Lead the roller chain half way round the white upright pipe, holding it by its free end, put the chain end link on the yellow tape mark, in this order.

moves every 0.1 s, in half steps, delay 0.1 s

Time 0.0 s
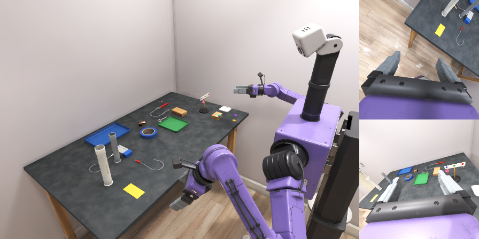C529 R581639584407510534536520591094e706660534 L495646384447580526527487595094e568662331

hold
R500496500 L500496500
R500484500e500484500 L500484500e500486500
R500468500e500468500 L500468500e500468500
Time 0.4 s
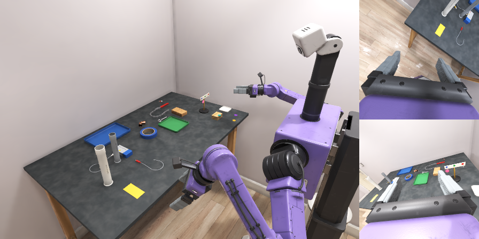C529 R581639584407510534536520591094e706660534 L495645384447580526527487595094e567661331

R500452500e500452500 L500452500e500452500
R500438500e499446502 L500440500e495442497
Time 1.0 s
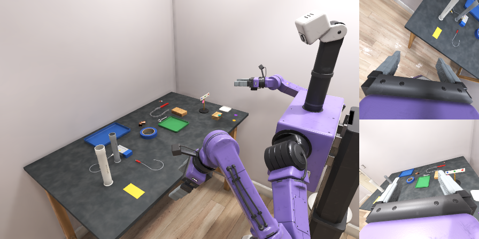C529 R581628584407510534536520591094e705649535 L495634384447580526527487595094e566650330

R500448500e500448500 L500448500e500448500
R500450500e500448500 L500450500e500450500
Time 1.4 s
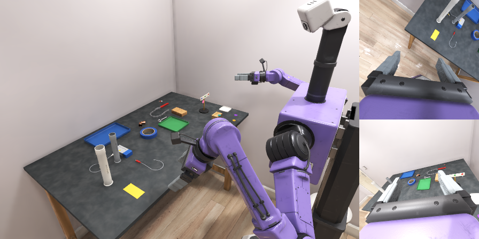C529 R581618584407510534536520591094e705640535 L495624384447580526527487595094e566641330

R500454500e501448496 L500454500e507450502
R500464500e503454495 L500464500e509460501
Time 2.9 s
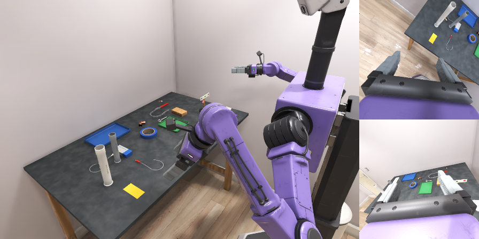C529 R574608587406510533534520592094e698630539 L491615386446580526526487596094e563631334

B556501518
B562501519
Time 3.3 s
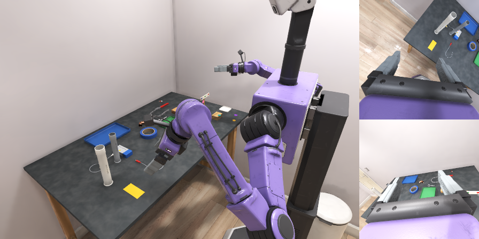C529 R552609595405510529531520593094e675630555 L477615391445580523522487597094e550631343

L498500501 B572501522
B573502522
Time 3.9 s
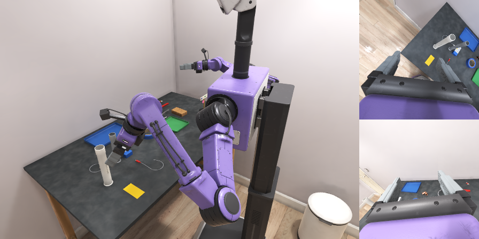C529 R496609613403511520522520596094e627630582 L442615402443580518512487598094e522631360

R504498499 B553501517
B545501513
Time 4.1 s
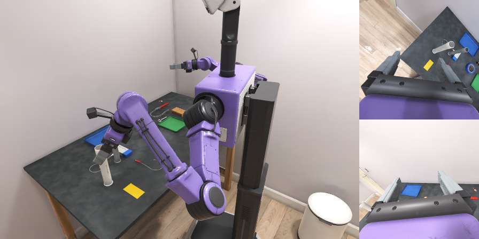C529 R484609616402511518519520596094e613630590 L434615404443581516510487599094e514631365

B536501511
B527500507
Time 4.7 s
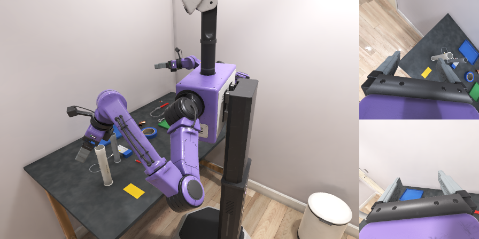C529 R460609621402511514516520597094e593630599 L418616408442581514506487599094e501631371

hold
hold
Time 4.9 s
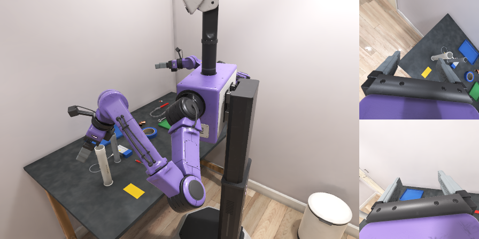C529 R461609621401510514515520597094e593630599 L419615408442580514506487599094e502631371

hold
hold
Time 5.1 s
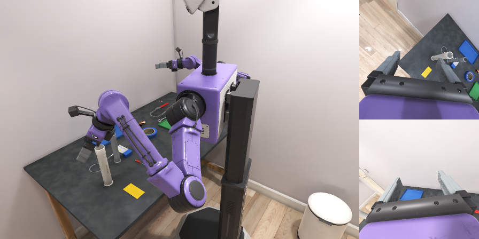C529 R461609621401510514515520597094e593630599 L419615407442580514506487599094e502631371

hold
R504500501
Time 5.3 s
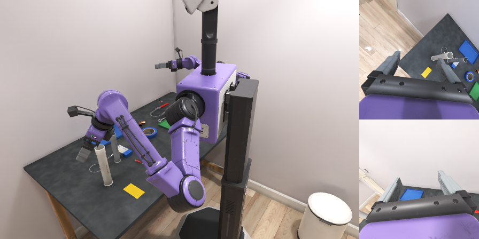C529 R460609621401511514515520597094e593630599 L419615408442580514506487599094e502631371

R510504505503498495500
R521510512505494490500
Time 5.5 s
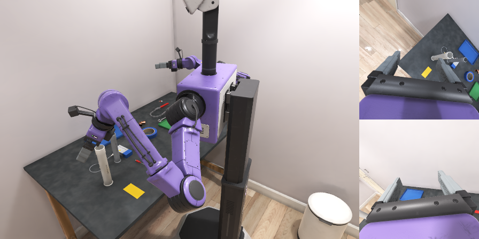C529 R461609621401510513515520597094e593630599 L419615407442580514506487599094e502631371

R536516522509488483500
R551522528513484475500
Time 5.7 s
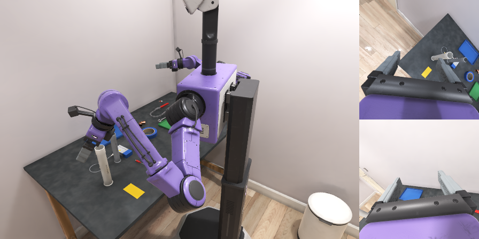C529 R462610622402513513515519597094e594629598 L419615407442580514506487599094e502631371

R559532536516480470500
R562544544519478467500
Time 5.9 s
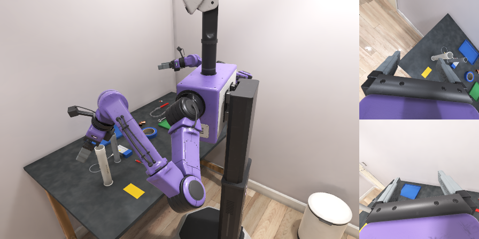C529 R466611624402518509512515598094e596627597 L419615407442580514506487599094e502631371

R558558551519474467500
R553568555519472467500
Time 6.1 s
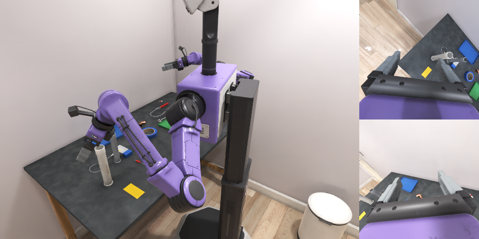C529 R470614626403525506508510599094e598627596 L419615407442580514506487599094e502631371

R543578558519470467500
R536586562519470467460
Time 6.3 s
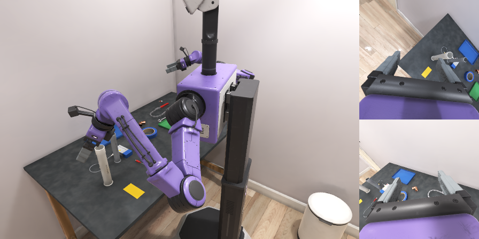C529 R476620632407536499500503600094e599625596 L419615407442580514506487599094e502631371

R526594565517470468460
R518600566517470468460
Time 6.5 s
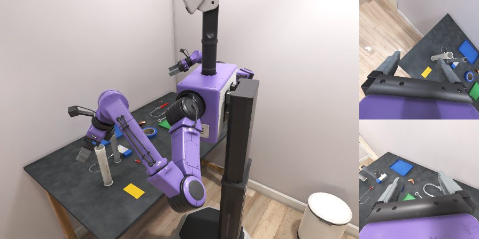C529 R479627637411545493491497600080e597623598 L419615407442580514506487599094e502631371

R509604564515468468480
R505608563516468470500
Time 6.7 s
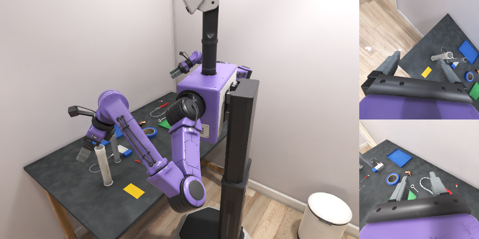C529 R481635643416553487481494598043e595620602 L419615407442580514506487599094e502631371

R500612561514466471500
R495614558514466471500
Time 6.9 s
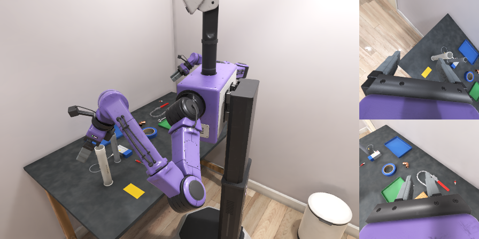C529 R481642647421559483474493596034e590616607 L419615407442580514506487599094e502631371

R491612551514464471500
R488610548515464473500
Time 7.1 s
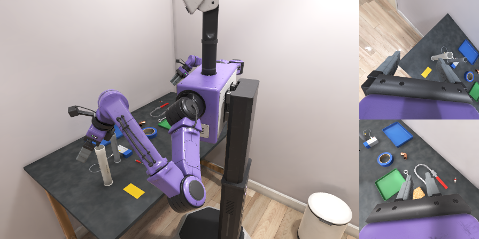C529 R481652652429566478463492593034e584611612 L419615407442580514506487599094e502631371

R488610543513464473500
R487608540511464474500e339450535 Le500502500
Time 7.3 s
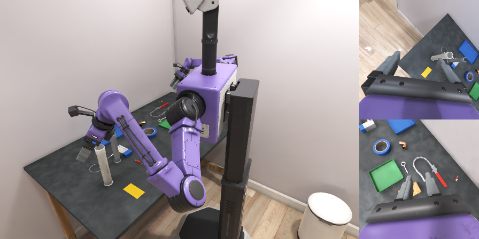C529 R480664657439574472450492586034e574604617 L419615407442580514506487599094e502631371

R484608530509464474500
R483604518507466477500
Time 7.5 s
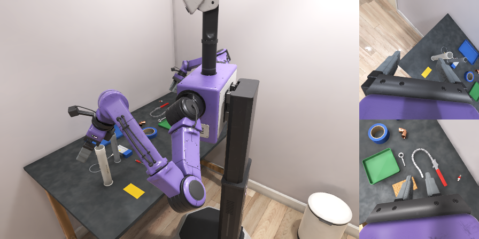C529 R480673661449580468441494580034e561598621 L419615407442580514506487599094e502631371

R481592508505470482500
R485574500504478486500
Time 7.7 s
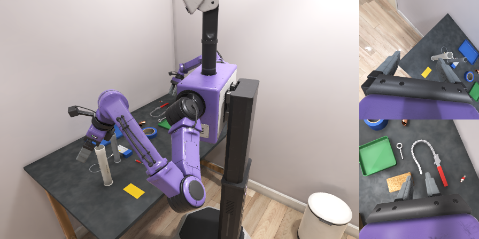C529 R478681663458584465432497573034e547599622 L419615407442580514506487599094e502631371

R491548497502486493500
hold
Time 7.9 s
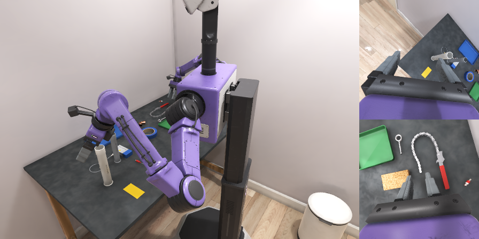C529 R477688663465586462426500568034e538604621 L419615408442580514506487599094e502631371

hold
hold
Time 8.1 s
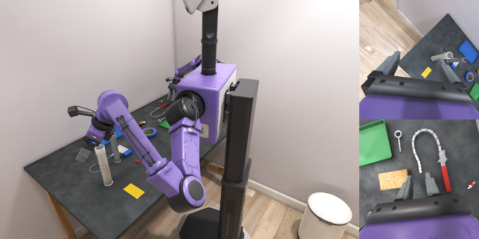C529 R476691663467586462425500566034e535606620 L419615407442580514506487599094e502631371

hold
hold
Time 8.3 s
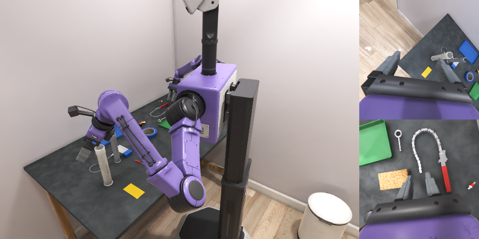C529 R476691663467586462425500566034e534606620 L419615407442580514506487599094e502631371

R491522492502502499494
R485546484
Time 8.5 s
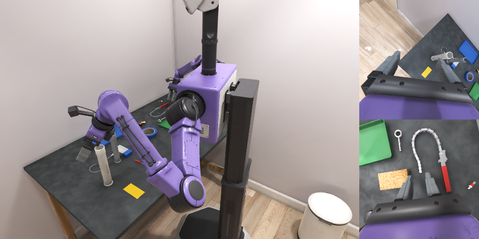C529 R476691663467586462425500566034e535606620 L419615407442580514506487599094e502631371

R477568474
R477574472500502500500
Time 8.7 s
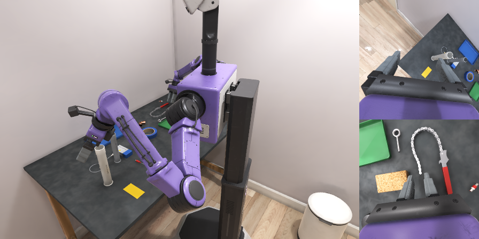C529 R475696661467587463425500566028e534607620 L419615407442580514506487599094e502631371

R475568472500502500500
R480558477e483542486
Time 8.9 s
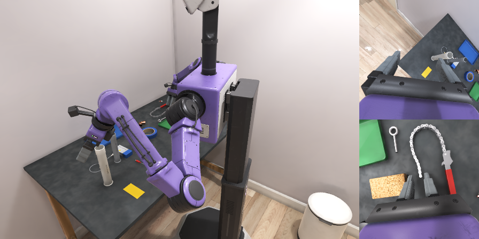C529 R473702659467587463425500566028e531611619 L419615407442580514506487599094e502631371

R485542484e490536488
R490528488
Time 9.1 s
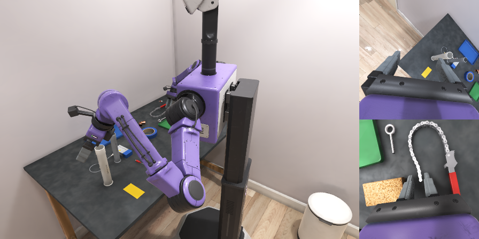C529 R471707657467587463425500567028e529615618 L419615407442580514506487599094e502631371

R494516495
hold
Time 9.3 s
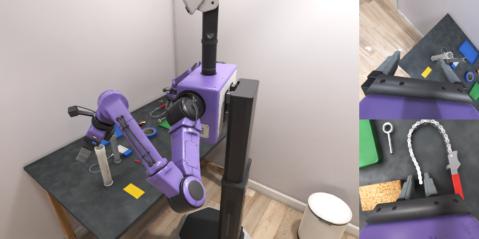C529 R470709656467587463426500567028e529618617 L419615407442580514506487599094e501631371

hold
hold
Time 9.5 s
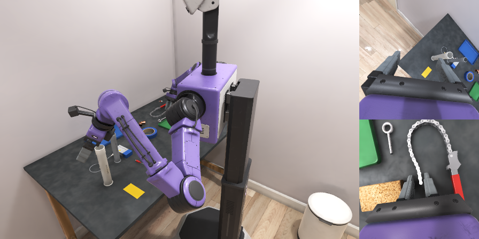C529 R470709656467587463426500567028e528618617 L419615407442580514506487599094e501631371

R499502498
R499500498500500500472
hold
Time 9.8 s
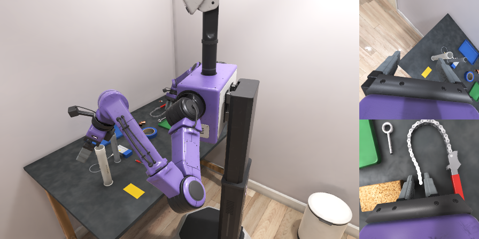C529 R470709656467587463426500567028e528618617 L419615407442580514506487599094e501632371

hold
hold
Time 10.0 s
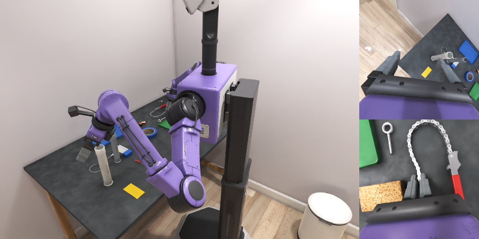C529 R470709656467587463426500567009e529618617 L419615407442580514506487599094e501632371

R500498500
R500488500501500498500
R500474500503500497500
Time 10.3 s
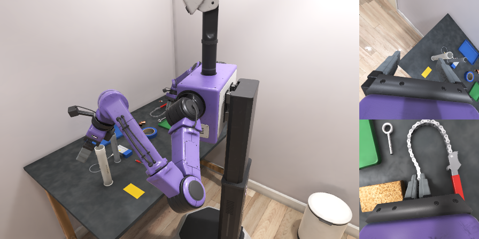C529 R470709655467587463426500567009e529618617 L419615407442580514506487599094e501632371

R498456501505500496500
R500440500506500494500
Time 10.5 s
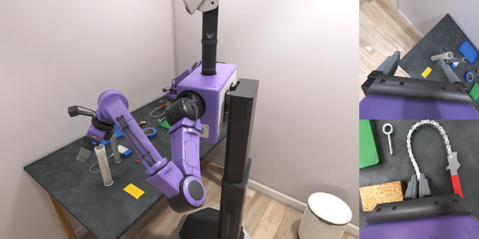C529 R470708656468587464426500567009e530615618 L419615407442580514506487599094e501631371

R501422504510498491500
R500406508513494488500
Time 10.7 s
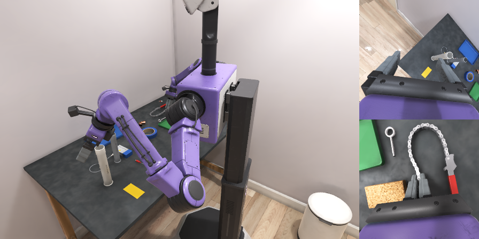C529 R470703656469589466426500567009e532611619 L419615407442580514506487599094e501631371

R501392516518488484500
R501382525523484480500
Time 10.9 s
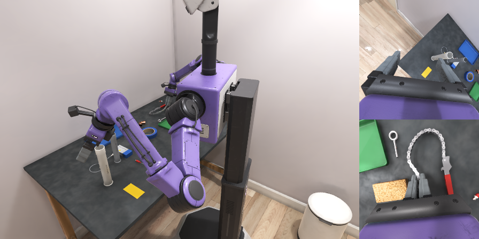C529 R470696656472591469425499566009e536605621 L419615407442580514506487599094e501631371

R502374533527480479500
R502372539529478479500
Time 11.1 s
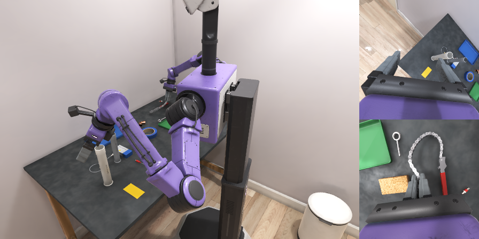C529 R470689657476593472423499564009e537598621 L419615407442580514506487599094e501631371

R503372545529478479500
R503372549531478480500
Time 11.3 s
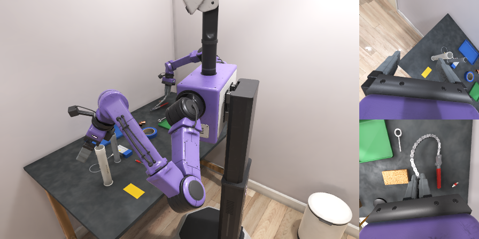C529 R470676661485597481419499558009e538592621 L419615407442580514506487599094e501631371

R504374553531476480500
R503372556532476482500
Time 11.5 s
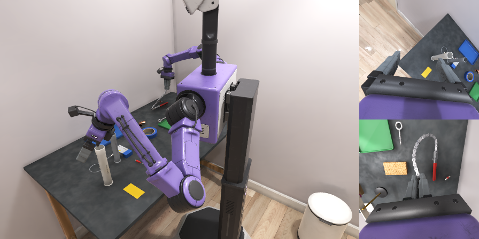C529 R470665665492599489415499553009e537587620 L419615407442580514506487599094e501631371

R504374560532476482500
R502372560531476484500
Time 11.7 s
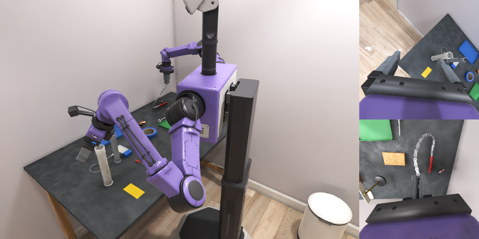C529 R471658669496600495412499548009e535582618 L419615407442580514506487599094e501631371

R502372560531476486500
R501370558530476489500
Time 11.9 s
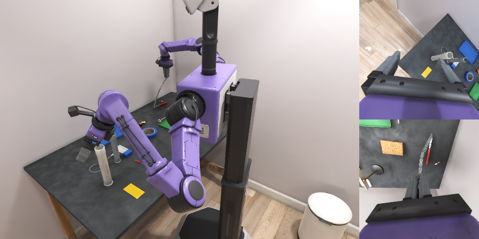C529 R471644675502600507408499540009e533578617 L419615407442580514506487599094e501631371

R504370555530476489500
R505368549529474491500
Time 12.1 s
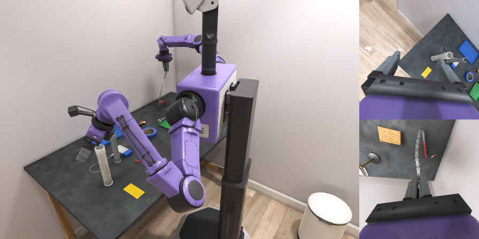C529 R471634680505599516406499533009e531575615 L419615408442580514506487599094e501632371

R503366543527474492500
R502366533524474495500
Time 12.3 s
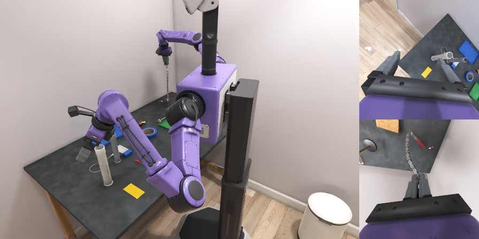C529 R472623685506597525403500526009e529571613 L419615407442580514506487599094e501631371

R503366516520474496500
R507372496518476497500
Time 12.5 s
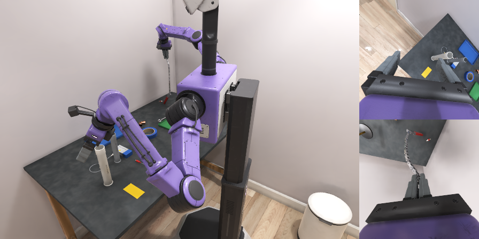C529 R472611688506594532402500518009e527568611 L419615408442580514506487599094e501631371

R513390460514480498500e553434475
R522416428510484499500e583430477
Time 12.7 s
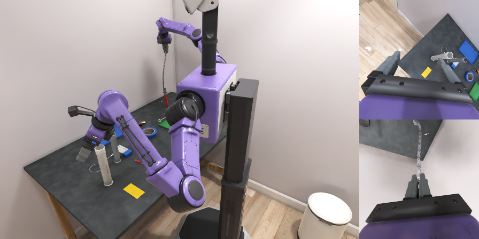C529 R472603689504593537401500513009e528564609 L419615408442580514506487599094e501632371

R526450402
R528476387502494499500
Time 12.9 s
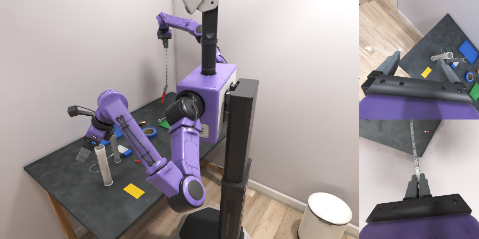C529 R473592684502591542400500505009e535558607 L419615408442580514506487599094e502631371

R524494380
R519500377
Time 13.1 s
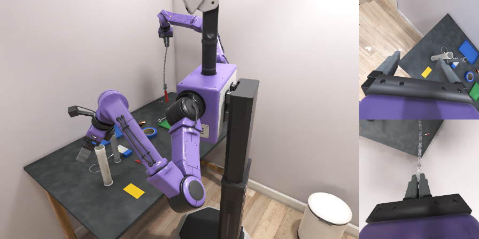C529 R476589675501590544400500503009e544554605 L419615407442580514506487599094e501631371

R514504374495500497500e564508505
R511502373e552538528
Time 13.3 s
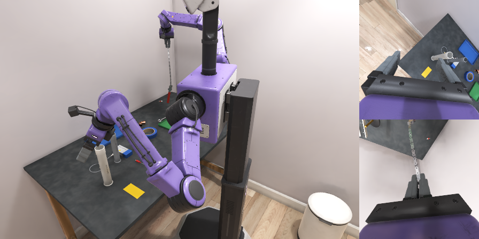C529 R477589665501590544400500502009e551552603 L419615408442580514506487599094e501631371

R507502374e538552536
R504500377498500501500e525540526
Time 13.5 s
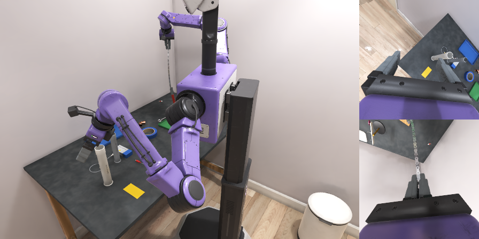C529 R478589657501590544400500502009e556554605 L419615407442580514506487599094e502631371

R498500377e509526516
R493500375e496518514
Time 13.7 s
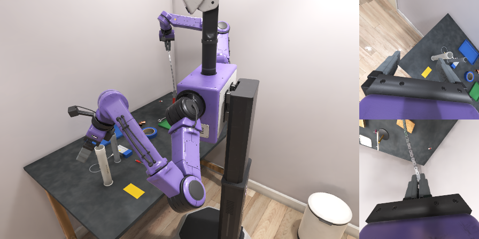C529 R479589647501590543400500502009e559558608 L419615407442580514506487599094e502631371

R488500374e481516514
R485502377e471506509
